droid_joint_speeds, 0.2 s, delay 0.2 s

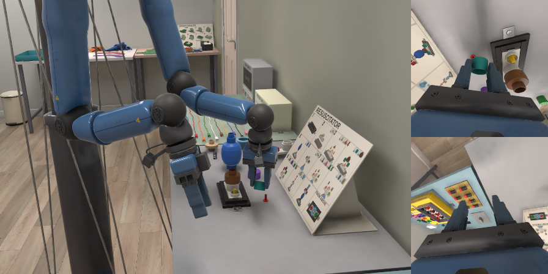R joints 15 -12 122 0 -89 -26, 416 -305 178, 33 -9 -94, -17 97 -15, 52. L joints -26 15 74 -9 -95 113, 473 66 73, -3 19 -98, -100 3 4, 34. Torso joints 816. Base. Camera 688 -1073 623, -30 89 -33, 95 31 -3

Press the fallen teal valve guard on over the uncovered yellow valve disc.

[0.00, 0.00, 0.00, 0.00, 0.00, 0.00, 0.44, 0.18, -0.09, 0.14, 0.70, 0.14, -0.23, 0.70, 0.000, 0.000, 0.000, 0.00]
